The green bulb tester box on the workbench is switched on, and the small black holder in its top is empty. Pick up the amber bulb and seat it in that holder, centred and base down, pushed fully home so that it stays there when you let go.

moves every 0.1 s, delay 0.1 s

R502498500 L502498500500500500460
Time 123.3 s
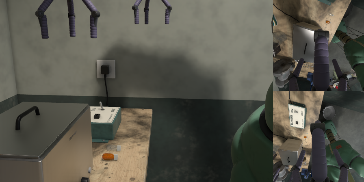C514 R512498472500600500577500563102e594423440 L464506396500600500577500563102e520414336

L503503505499499498460
L504510512498497494460
L504512515497485493500
L503509511497468495500
L502503505496451499460
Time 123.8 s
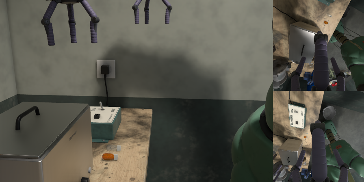C514 R512498472500600500577500563102e593423440 L465509400506600498571497570083e517416339

L503499501496439501460
R503498498 L503498499495432501500
L502498500495429502500
L501499500495428502500
L501498500495427502500
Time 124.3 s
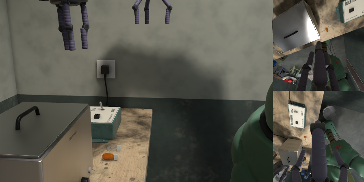C514 R513498471500600500577500563102e594423440 L465509400507600497492503600034e515417341

L502498500495430502500
L502498500495434501500
L504508507494448498500
L505524519493465491500
L507540528492479485500
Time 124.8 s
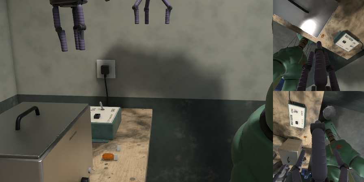C514 R513498471500600500577500563102e594423440 L465511401509600497417510556034e515417342

L508551532491487481500
R501499501 L508557531491490481500
L509560527491491481500
L510561523491491482500
L510562520491492482500
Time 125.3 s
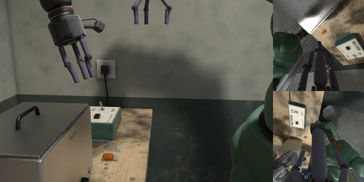C514 R512498472500600500577500563102e594423440 L467532414536593488415538536034e499433360

L509564516490492482500
L509565512489492481500
L510564507489492481500
L510562502488493481500
L510555498489494483500
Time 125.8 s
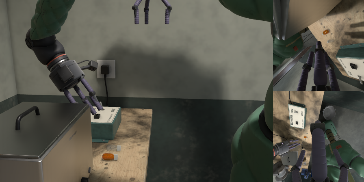C514 R512498472500600500577500563102e594423440 L470559419561577480425564519034e486461376

L509546494490495485500
L508535493493496489500
L507526492
L505517494498499498500
hold
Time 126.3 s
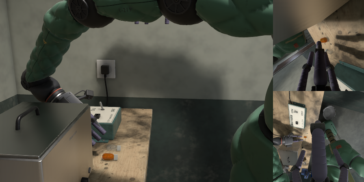C514 R512498472500600500577500563102e594423439 L473576417574563476437577507034e481487382

hold
hold
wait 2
L502498499
L503497499
L503496499
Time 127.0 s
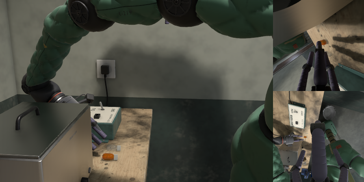C514 R512498472500600500577500563102e594423440 L473577417574563476437577506034e481489382

hold
hold
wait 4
L508508499500499500500
L513517498
L516521497500499499500
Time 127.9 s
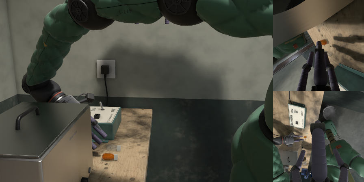C514 R512498472500600500577500563102e594423440 L474577417574563476437577506034e481488381

L514517496
L511512497
L508507498
L505503499
hold
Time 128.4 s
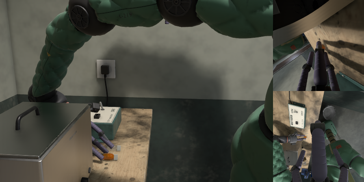C514 R512498472500600500577500563102e594423440 L479585415575562477437578506034e481491381

hold
hold
L502499499500500500479
hold
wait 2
L501498500
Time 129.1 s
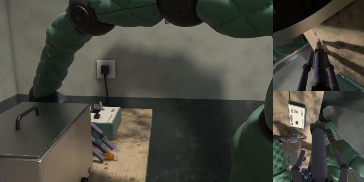C514 R512498472500600500577500563102e594423440 L479585415575562477437578506033e481491381

hold
hold
hold
hold
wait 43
L502493500500500501500
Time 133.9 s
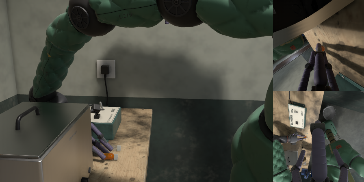C514 R512498472500600500577500563102e594423440 L479585415575562477437578506021e481491381

L502483502
L501468506504499504500
L500454511509497508500
L498445517514495513500
L496444523516494516500
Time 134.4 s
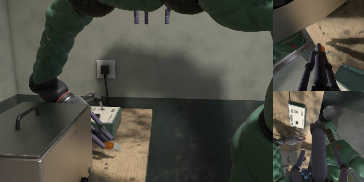C514 R512498472500600500577500563102e594423440 L479575418572567482433574509021e482482380

L494450529517493517500
L491458534517493517500
L490466538517494517500
L489473540517494517500
L490480534519504516500
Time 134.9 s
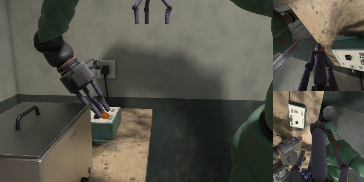C514 R512498472500600500577500563102e594423440 L475558430554584505417553517021e488457373

L494487522522520513500
L498494510526539511500
L500497503529552511500
L501498500531559511500
L501498499532563512500
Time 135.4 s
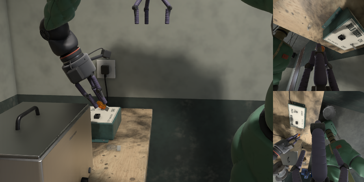C514 R512498472500600500577500563102e594423440 L473555438545588516427525564021e491450372

L502498499532564512500
L502498500532564512500
L502498500531562512500
L502498500529559511500
L499498507525546513500
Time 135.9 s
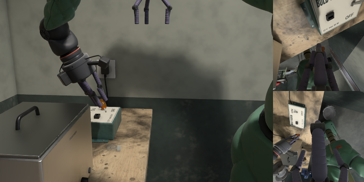C514 R512498472500600500577500563102e594423440 L473554438545588516505480598021e491450371

L495496519521527515500
L492497530518510517500
L490499535516499519500
L491503534516495520500e507491502
L492506531516494520500e506491501
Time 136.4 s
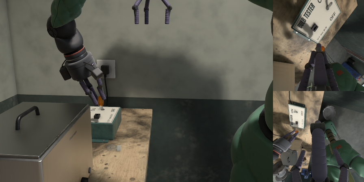C514 R513498472500600500577500563102e594423440 L470555447530591528540461583021e494448372

L494509525514494519500
L496510518513495517500
L498511512510496513500
L499510507507497509500
L500508503504498506500
